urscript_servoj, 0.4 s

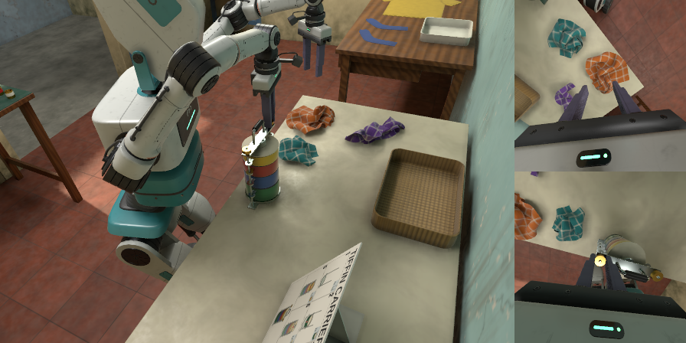R joints 141 -4 -114 82 -34 79 81, 370 72 239, 0 0 -100, -22 -98 0, 24. L joints 125 50 -110 70 108 -104 -125, 509 394 247, 0 0 -100, -59 81 0, 60. Torso joints 285. Base. Camera 455 -850 855, -11 74 -66, 99 9 -6
servoj([2.4574, -0.0736, -1.9926, 1.4332, -0.5986, 1.3708, 1.4180]) # right
rq_move(207) # right
servoj([2.1803, 0.8778, -1.9181, 1.2278, 1.8854, -1.8194, -2.1842]) # left
rq_move(136) # left
set_torso([0.285])
set_base([0.000, 0.000, 0.0000])

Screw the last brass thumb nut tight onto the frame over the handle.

servoj([2.5045, -0.0977, -2.0483, 1.4295, -0.5267, 1.3442, 1.6978]) # right
rq_move(255) # right
servoj([2.1804, 0.8787, -1.9181, 1.2284, 1.8853, -1.8191, -2.1844]) # left
set_base([0.000, 0.000, -0.0002])
